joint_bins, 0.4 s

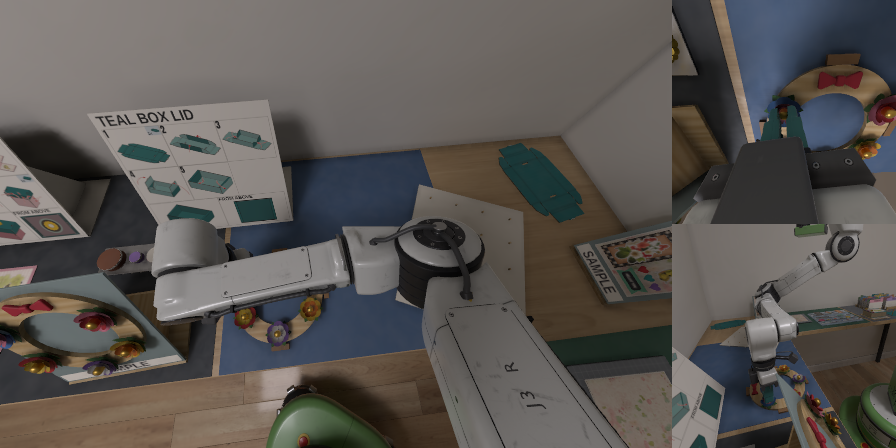R joints -21 62 -102 106 59 -88 86, 481 462 39, 0 0 -100, 70 -72 0, 12. Torso joints 479. Base. Head 29 66. Camera 495 224 575, 36 20 -91, 48 -88 0

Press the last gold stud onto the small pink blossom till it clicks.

128 128 128 128 128 128 128 1 128 128 128 128 128 128
